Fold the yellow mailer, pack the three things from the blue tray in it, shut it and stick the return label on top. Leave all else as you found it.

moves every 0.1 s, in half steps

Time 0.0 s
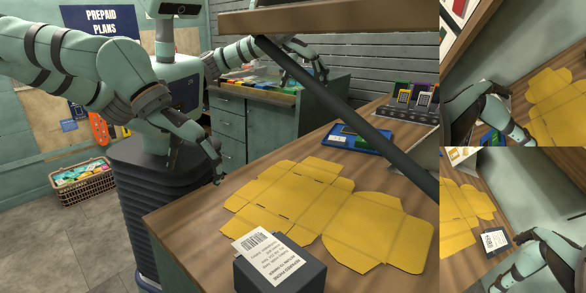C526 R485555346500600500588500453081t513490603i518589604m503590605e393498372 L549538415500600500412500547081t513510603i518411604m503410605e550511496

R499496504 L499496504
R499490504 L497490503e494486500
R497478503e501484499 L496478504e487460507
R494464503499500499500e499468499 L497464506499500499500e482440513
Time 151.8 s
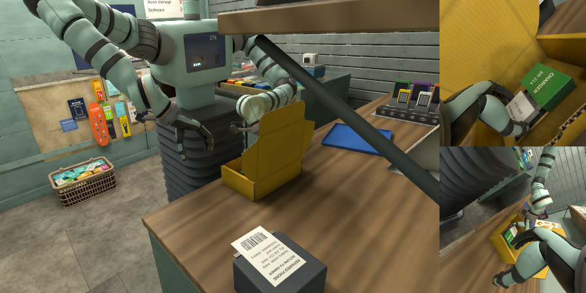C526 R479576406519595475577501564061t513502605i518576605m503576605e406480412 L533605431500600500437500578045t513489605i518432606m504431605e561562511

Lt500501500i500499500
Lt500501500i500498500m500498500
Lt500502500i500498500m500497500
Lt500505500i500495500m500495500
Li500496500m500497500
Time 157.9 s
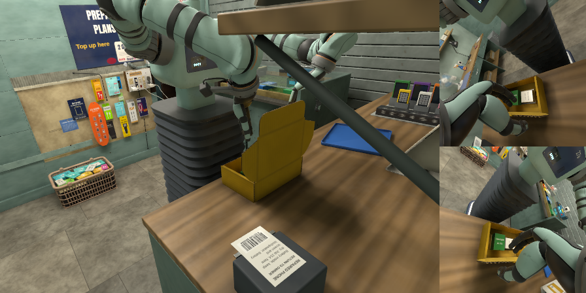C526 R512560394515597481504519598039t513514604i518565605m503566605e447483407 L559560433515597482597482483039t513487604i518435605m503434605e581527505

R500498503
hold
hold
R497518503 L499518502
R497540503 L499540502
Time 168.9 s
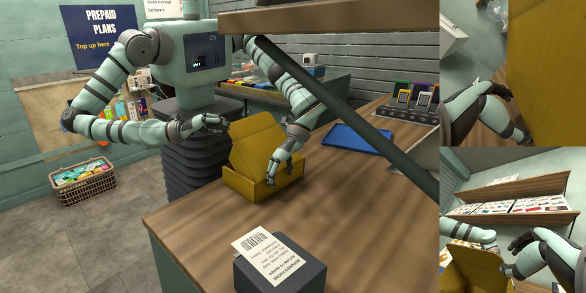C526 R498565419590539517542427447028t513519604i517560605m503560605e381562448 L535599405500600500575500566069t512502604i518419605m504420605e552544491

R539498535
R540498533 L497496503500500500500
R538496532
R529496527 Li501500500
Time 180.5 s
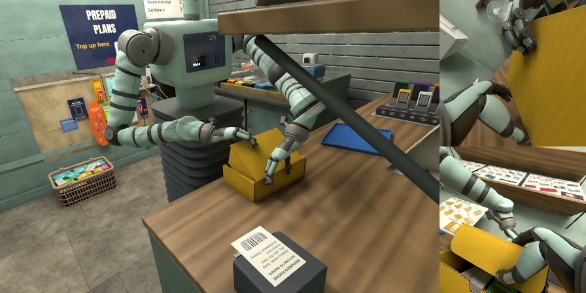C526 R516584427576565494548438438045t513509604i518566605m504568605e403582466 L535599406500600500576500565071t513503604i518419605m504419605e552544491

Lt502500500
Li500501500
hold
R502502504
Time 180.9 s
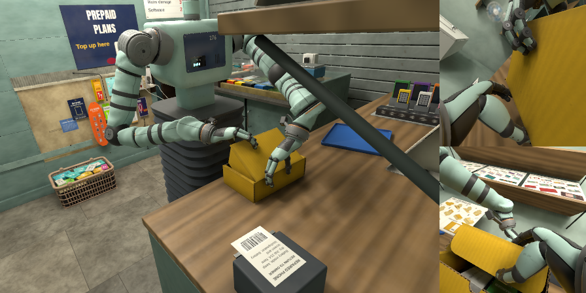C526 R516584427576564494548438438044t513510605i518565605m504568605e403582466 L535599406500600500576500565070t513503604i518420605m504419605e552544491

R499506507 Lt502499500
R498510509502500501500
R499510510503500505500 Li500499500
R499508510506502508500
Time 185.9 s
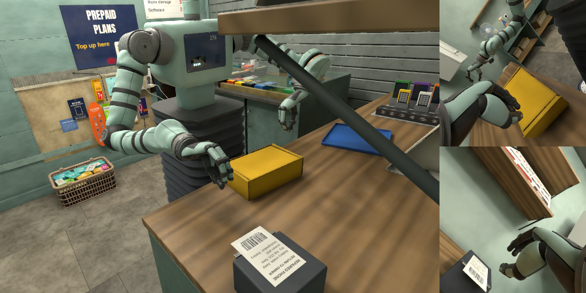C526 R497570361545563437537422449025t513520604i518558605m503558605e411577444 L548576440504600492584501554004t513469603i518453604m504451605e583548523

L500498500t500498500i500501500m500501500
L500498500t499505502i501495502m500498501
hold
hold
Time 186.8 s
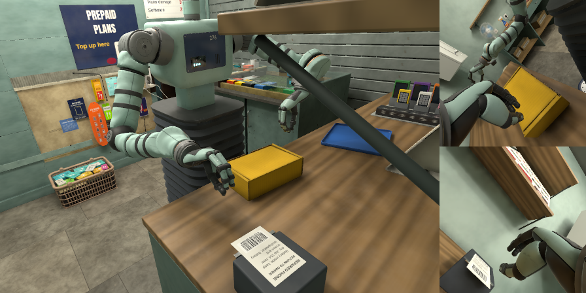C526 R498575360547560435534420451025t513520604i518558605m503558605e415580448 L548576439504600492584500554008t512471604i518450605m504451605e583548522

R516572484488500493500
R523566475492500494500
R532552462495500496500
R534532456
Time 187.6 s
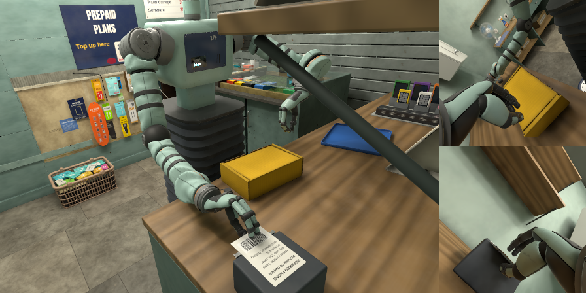C526 R509592346549553431530415457025t513520604i518558605m503558605e441581448 L549576439504600492584501554008t512471604i518450605m504451605e583548522

hold
Rt500504500i500496500m500495500
hold
Rt500504500i500496500
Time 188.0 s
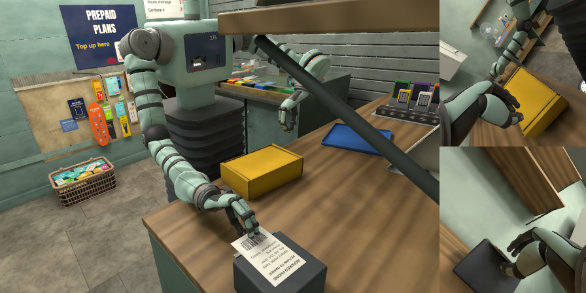C526 R509592346549553431530415457020t513523604i518555605m503555605e441581448 L548576439504600492584501555008t512471604i518450605m504451605e583548522

Rt500504500i500495500m500495500
Rm500495500
Rt500503500i500495500m500495500
R499496502t500503500i500495500m500495500
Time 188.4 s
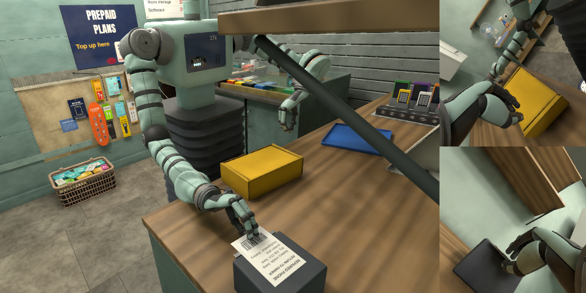C526 R509592346549553431530415457011t513526604i518551605m503550605e441581448 L548576439504600492584501554008t512471604i518450605m504451605e583548522

Rt500504500i500495500m500495500
Ri500495500m500495500
Rt500504500i500495500m500495500
Rt500504500i500495500m500499500
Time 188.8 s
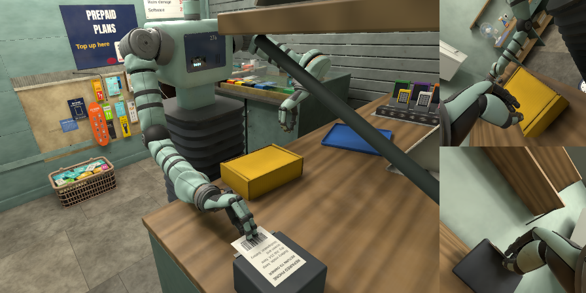C526 R509592346549553431530415457003t513530604i518545606m503545606e441581448 L549576439504600492584501554008t512471604i518450605m504451605e583548522

Rt500501500i500498499m500499499
Rt500506498i499496498m501497498
Rt501511496i499492496m501494498
Rt502516493i499490495m501494497
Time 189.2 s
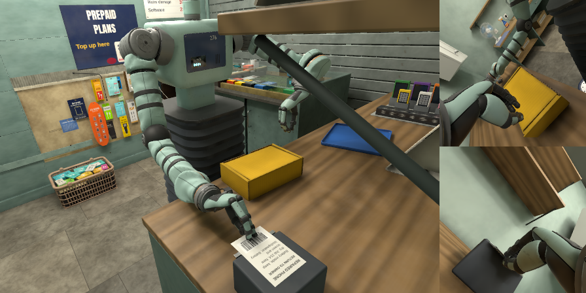C526 R509592346549553431530415457000t513531604i518543606m504544605e441581448 L548576439504600492584501554008t512471604i518450605m504451605e583548522

Ri499491496
Ri499492496
Rt501514495i499492496
Ri499492496
Ri499492496
hold
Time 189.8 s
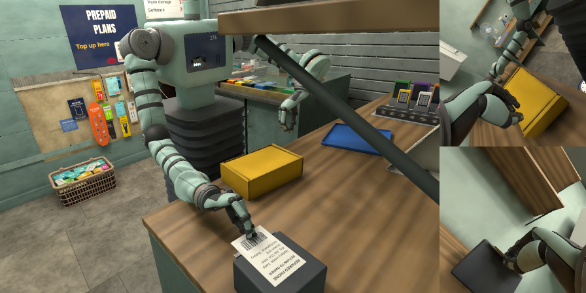C526 R509591346549552430530415457000t513532604i517542605m504544605e441581448 L548576439504600492584501554008t512471604i518450605m504451605e583548522

R495484506
R488458514
R482436522i500492496
R481426526
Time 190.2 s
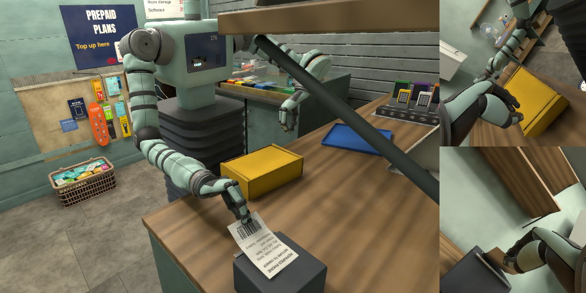C526 R507582349549553431530415457000t512533604i517540605m504542604e434581447 L549576439504600492584501554008t512471604i518450605m504451605e583548522

R481428526
R481436529
R479440532t502514494i499495497m500497499
R476442535
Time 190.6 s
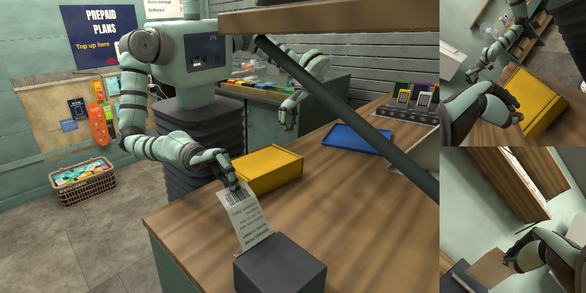C526 R502570355549553431530415457000t512533604i517540605m504542604e422580445 L548576439504600492584501554008t512471604i518450605m504451605e583548522

R480456530
R490478515
hold
Rt503513495i500494497
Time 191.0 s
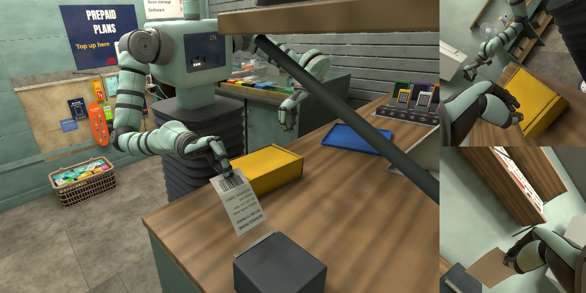C526 R500564359549553431530415457000t512533603i516540605m504542604e417579445 L548576439504600492584501554008t512471604i518450605m504451605e583548522

hold
hold
hold
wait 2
R499496502e494494492
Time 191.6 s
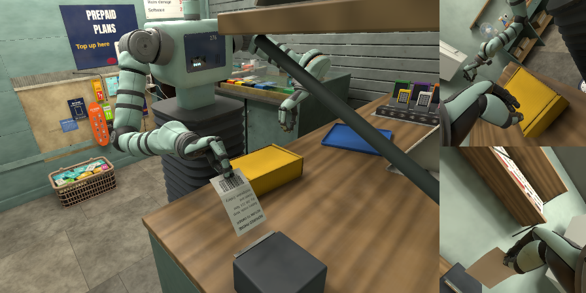C526 R500564358549553431530415457000t512533604i516540605m504542604e417579445 L548576439504600492584501554008t512471604i518450605m504451605e583548522

Re487490487
R499496504e487490487 L498498499
R509500539498500499500e499510517 L495516481
R522502580497502497500e514530556 L493538458
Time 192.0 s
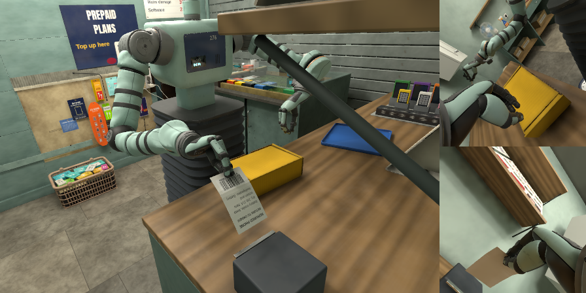C526 R500564360549553431530415457000t512533604i516540605m504542604e415579446 L548577438504600492584501554008t512471604i518450605m504451605e581549520

R526502600494502498500 L493530465
R526500603493500496500 L497510487
R528502604495500496500
R528502604495502496500e525520586
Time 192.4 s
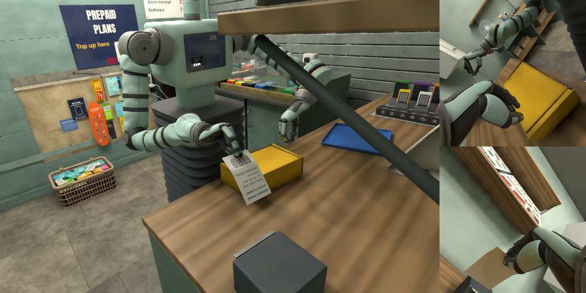C526 R506566381550549428528413460000t512533604i516540605m504542604e420586465 L547582432504600493584500554008t512471604i518450605m504451605e578550517

R529502602494502498500e511512569
R529502602494500498500e501506555
R528502601494500495500e492502540
R528502601494500495500e488498524
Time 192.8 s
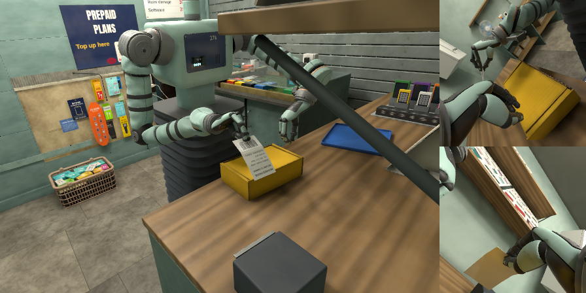C526 R512566404550545426525411463000t512533604i516540605m504542604e421588478 L548582432504600492584501554008t512471604i518450605m504451605e578550517

R526504603495500496500e488498508
R528504601495500496500t503514494i501495497e494500495
R528522586494500498500e501500480
R528544563496500499500e510500485
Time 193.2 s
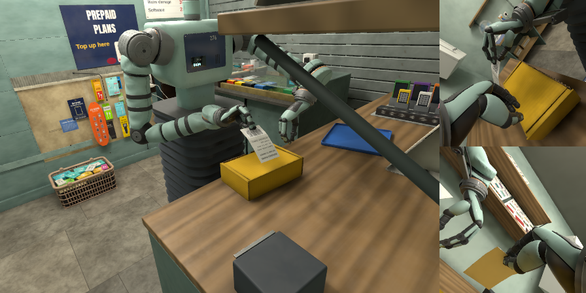C526 R519569428550540423522408466000t513533603i518540605m504542605e419588478 L548582432504600492584501554008t512471604i518450605m504451605e578550517

R520536535498500499500i499496498e511500496
R507514514
hold
hold
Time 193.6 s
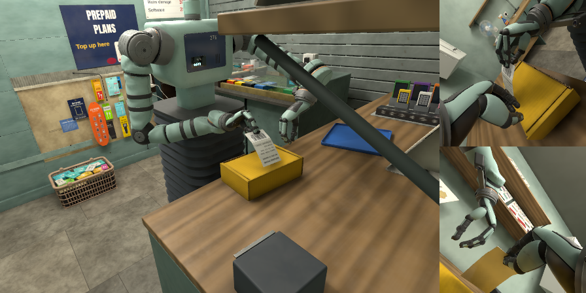C526 R522574432550539423521408467000t513533603i517540605m504542605e421588478 L548582432504600492584501554008t512471604i518450605m504451605e578550517

hold
Rt503514495i500495497
hold
hold
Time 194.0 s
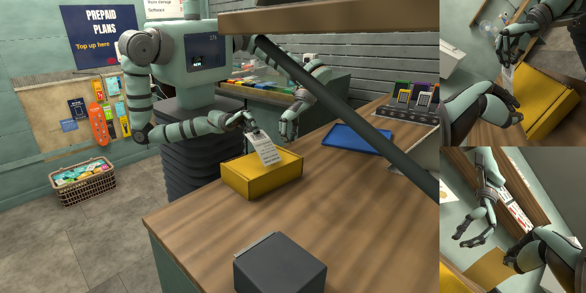C526 R522574432550539423521408467000t513533603i517540605m504542605e421588478 L548582432504600492584501554008t512471604i518450605m504451605e578550517

R498498499i499496497
hold
R499498502
hold
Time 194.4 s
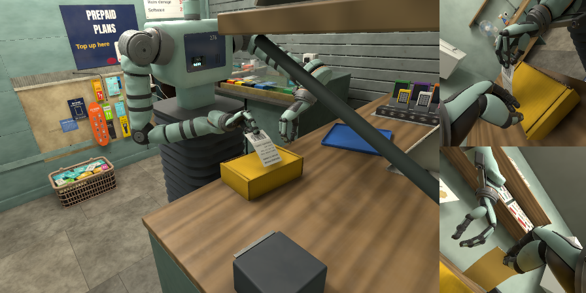C526 R522574432550539423521408467000t513533604i517540605m504543605e421588478 L548582432504600492584501554008t512471604i518450605m504451605e578550517

R499502502i500495497
R499514502
R497522503 L493498496
R495522506 L478502482
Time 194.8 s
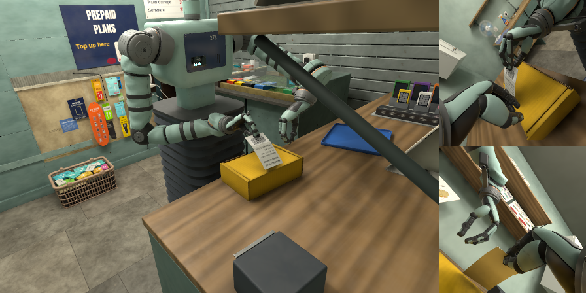C526 R522577432550539423521408467000t513533604i517540605m504543605e420588478 L547582432504600492584501555008t512471604i518450605m504451605e578550516

R494524508 L465506471
R491522511 L462508468
R490522512 L462506468
R491522514 L462506468
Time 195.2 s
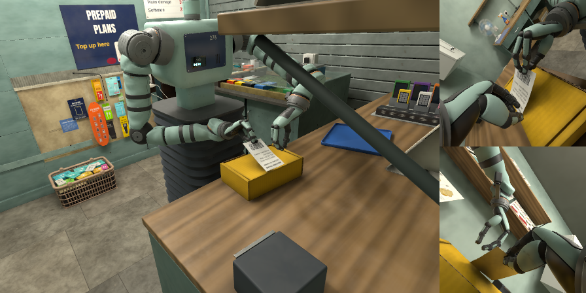C526 R521583434550539423521408467000t513533604i517540605m504543605e419588479 L539584425504600493584500554008t512471604i518450605m504451605e572550509

R493524512 L466512472
R494524511 L475526480
R495524509 L483534489
R495524506 L493532496
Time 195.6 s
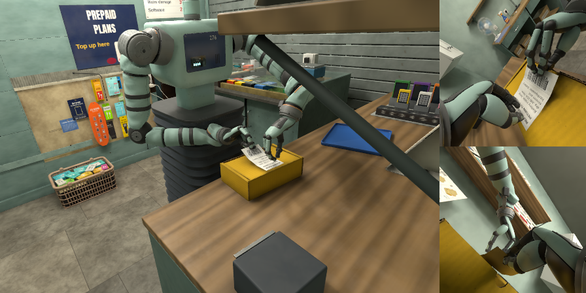C526 R519589436550539423521408467000t513533604i517540605m504543605e418587480 L534590419504600493584501554008t512471604i518450605m504451605e566551504

R495520506 L495524506
R498510506 L489510519
L484504528
L482504532
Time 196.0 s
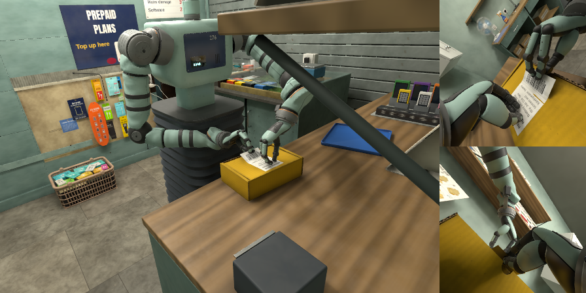C526 R519592437550539423521408467000t513533604i517540605m504542605e417587480 L531593422505600492584501554007t511471604i518452605m504451605e566554507

L482506532t502501501i500498501
L480506530
L483506527t503501501
Rt504514494i500495497 Lt504501500
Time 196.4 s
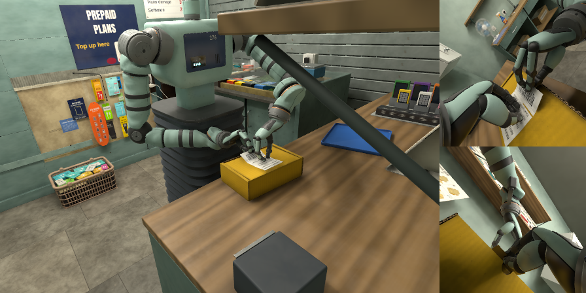C526 R519592437550539423521408467000t513533604i517540605m504542604e417587480 L527593428505600492584501555007t510470604i518451605m504451605e568557511

Li500497501
L499506504t505501500
Ri499496497
R502494501
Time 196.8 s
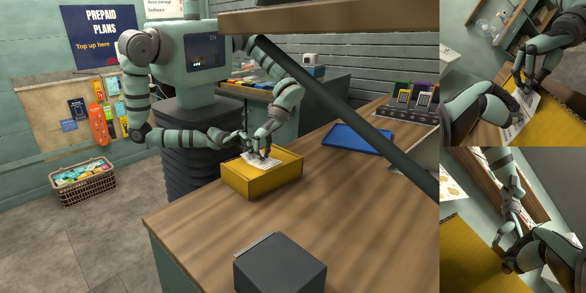C526 R519592436550539423521408467000t514533604i518540605m504542604e417587480 L527593429504600492584501555007t513471604i517452605m504451605e568557511

R501488498 Lt503501501i501496501
R503486497t502509497i500498500m500499500 L499508504
Rt500501500i500499500m500499500 Lt503502501
R500494503498500499500t500499500i500501500m500501500 Li501496501
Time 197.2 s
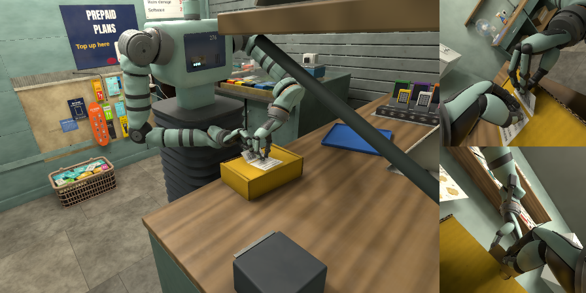C526 R519590436550539423521408467000t514533604i518542605m504543605e418587480 L527593429504600492584501554007t513470604i518451605m504451605e568557511

Rt500498500m500501499
Rt500498500i500502501m500503500
Rt501498500i500504501m500503500 L500508503t503503501
Rt501493500i500511502m500508501
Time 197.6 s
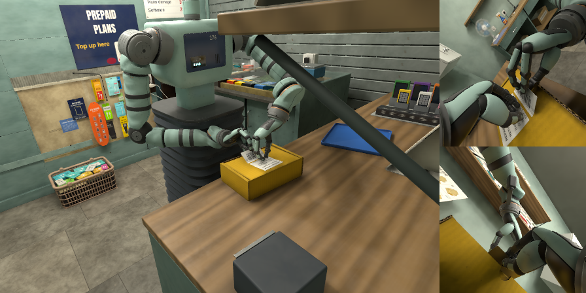C526 R519590436551539423521408467001t513529604i518541605m504545605e418587480 L527593429504600492584501554007t513470604i518451605m504451605e568557511

Rt500491500i500514501m500508500
Rt500491500i500512500
Rt500493500i500508499 Lt503504501
Rt500495500i500502499
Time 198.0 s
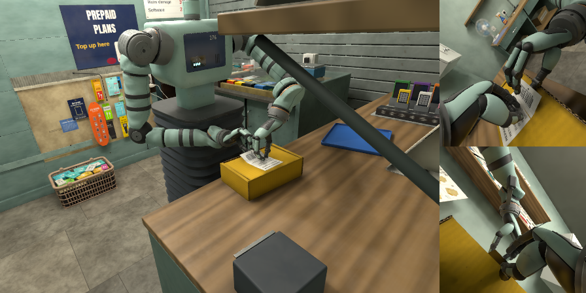C526 R519590436551539423521408468019t513521604i518554606m504553605e418587480 L527593429504600492584501554007t513470604i518450605m504451605e568557511

hold
Rt500496501 Li500496502
hold
Lt503505501
hold
Rt500497501 Lt501504501i500495501
hold
Lt500503501
Lt500503500i500494501
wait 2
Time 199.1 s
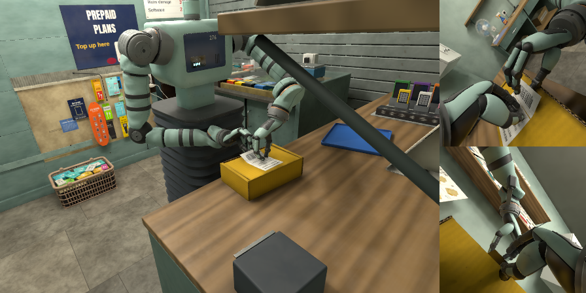C526 R519590436551539423521408468019t513521604i518553606m504553605e418587480 L527593429504600492584501554008t514472604i517451605m504451605e568557511

Lt500503501
Lt499502501i501494501
Lt499500500i501499500
Lt500495499i500503499m500502499
Rt501497501 Lt500491497i500507498m500503498
hold
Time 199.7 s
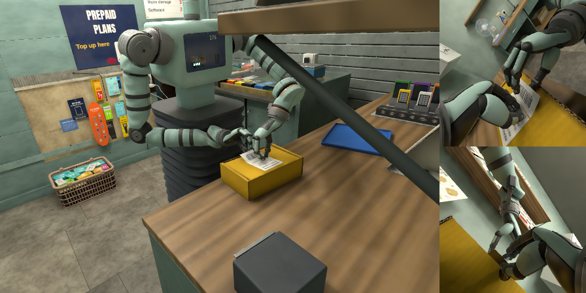C526 R519590436551539423521408468019t512521605i518553606m504553605e418587480 L527594429505600492584500555004t513469604i518454604m504453604e568557511

hold
Rt501498501 Lt499504502i500495502m500497502
R496498502 Lt499507503i500493503m500497502
R490496512 Lt499508503i500492503
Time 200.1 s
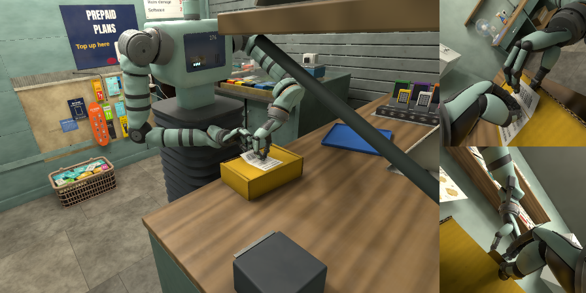C526 R519590437551539423521408467019t513521605i518553606m504553605e417587480 L527594429504600492584501554000t513466603i517455604m504451605e568557511

R487494518t500498500 Lt499509502i500492502
R494494511 Lt499509502i500492502
Rt500501500 Lt499510502i501491502
Rt500504500 Lt499510502
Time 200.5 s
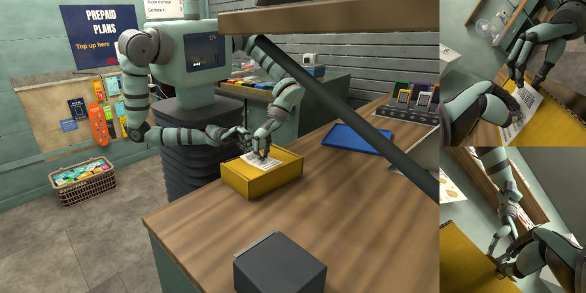C526 R517589439551539423521408467020t513520605i518553606m504553605e416587481 L527594429504600492584501554004t513468604i517453605m504451605e568557511

Rt500505500 Li501492502
Rt499504499 Lt499510502i501492502
R497496500t499503499
R472488508502500501500 Li500492502
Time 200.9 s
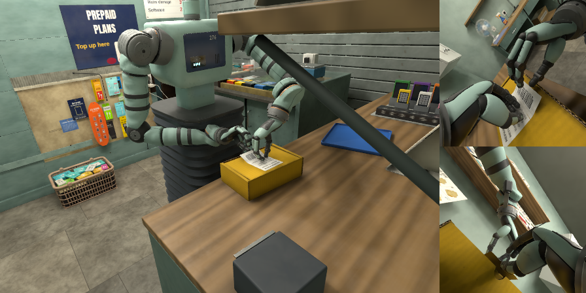C526 R517589439551539423521408467016t513525605i518553606m504553605e416587481 L527593429504600492584501554007t513470604i518451605m504450605e568557511

R441476518505500504500 L500506503t500509502
R425472500506500505500 L492506516i500493502
R425476471509500505500 L482508532t500508502
R428478456511500506500 L477508540
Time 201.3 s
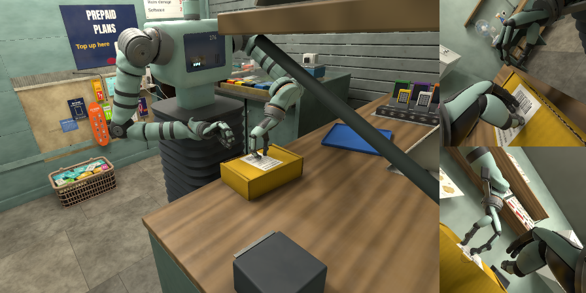C526 R500584436549546426525411461015t512526604i518553606m504553605e400583483 L524593433504600492584501555016t510477606i517447606m504450605e569558513

R429478451512502507500e433468483 L475506542t502501501i501498501
R429478448511502509500 L483492530t502496500
R430480447511502509500 L493470515t502493499i501500501
R430480447512502507500 L507442514t501493498i500504499
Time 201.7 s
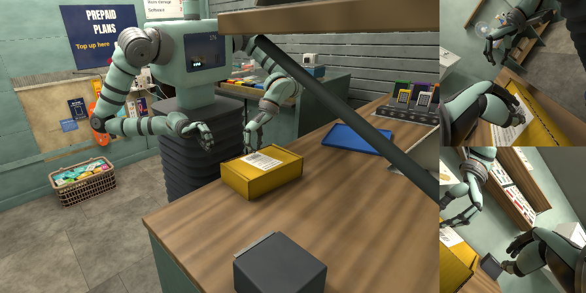C526 R484581425546556431531417453015t512526604i518553606m504553605e385574479 L522589438504600492584501554014t513474606i518445607m504450605e571558517

R430480447512502507500e439450473 L522422524i499505499e536466507
R431480448511502509500e440444466 L538428542497500497500i499504498e544472529
R433480449511502509500e445438470 L552448559494500495500e549480554
R456484469508502506500 L562466570491500492500e548488574
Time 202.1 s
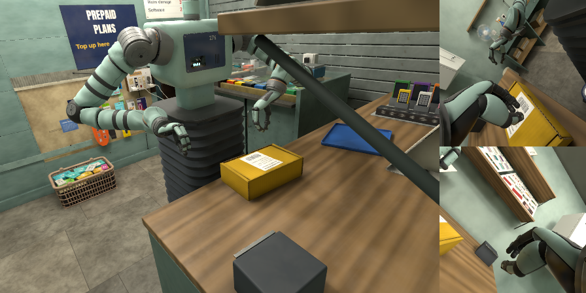C526 R471578414543564436536423446015t512526604i518553606m504553605e372561472 L529577446507599489584500555008t513471604i517450605m504450605e580552523

R484492492 L564480574488500493500e542494587
L564486577488500493500e534496596
L565486578489500491500e527492598
L565486575489502491500e521486603
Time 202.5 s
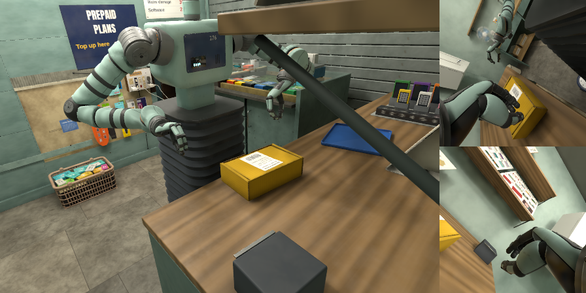C526 R469577413541566437536424445015t512526604i518553606m504553605e370559471 L546573463514597478584501555008t513471604i517450605m504450605e588551544

L562488572489502491500e514484602
L540492549494500495500
L515496520
L503496503501500498500
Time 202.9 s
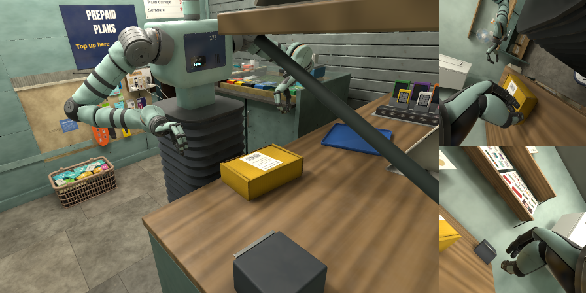C526 R469577413541565436536424445015t512526604i518553606m504553605e370559471 L553572472516595474584501554008t513471604i517450605m504450605e590549559

hold
hold
hold
hold
R500496503
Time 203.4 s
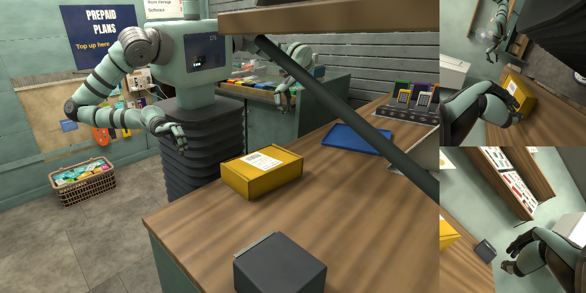C526 R469577413541565437536424445015t512526604i518553606m504553605e370559471 L553572471517595474584500554008t513471604i517450605m504450605e590549559

L499498502
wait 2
Rt500498500i500502500m499502501 Lt499503500i500498500m500498500
Rt500492500i500507500m499508501 Lt499508500i500492500m500492500
Rt500487500i500513500m500513500 Lt500513500i500487500m500487500
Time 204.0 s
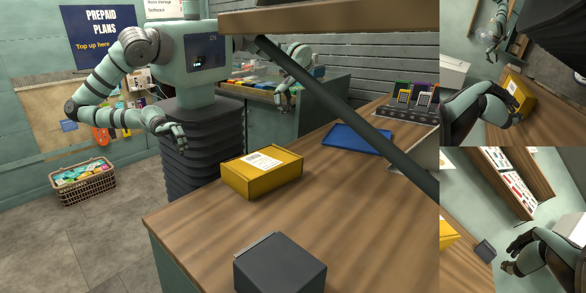C526 R469577413541566437536424445016t512525604i518554606m504554605e370560471 L553572471517595474584500554010t513472604i517449605m504449605e590549559

Rt500483500i500517500m500517500 Lt500517500i500483500m500484500
Rt500483500i500517500m500516500 Lt500519500i500482500m500483500
Rm500511500 Lt500515500i500486500m500485500
hold
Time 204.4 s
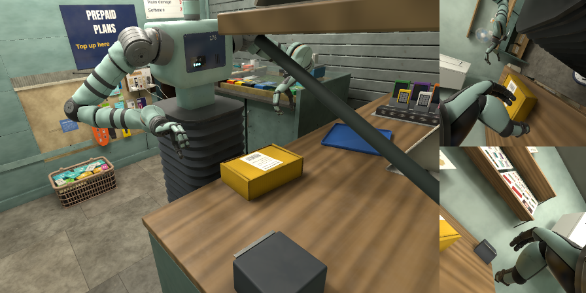C526 R469577413541566437536424445052t512507605i518572606m503572606e370560471 L553572471517595474584500554047t513490605i517430605m504431606e590549559

hold
hold
hold
hold
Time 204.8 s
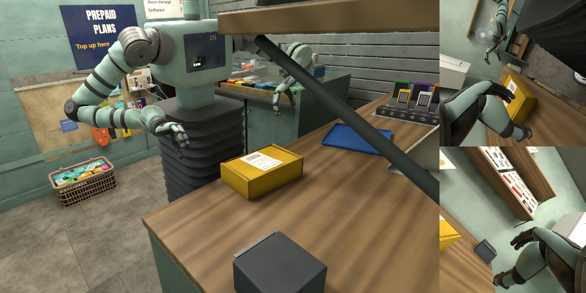C526 R469577413541565437536424445060t512503604i518576606m503575605e370560471 L553572471517595474584500554060t513497604i517425605m504424605e590549559

hold
hold
hold
hold
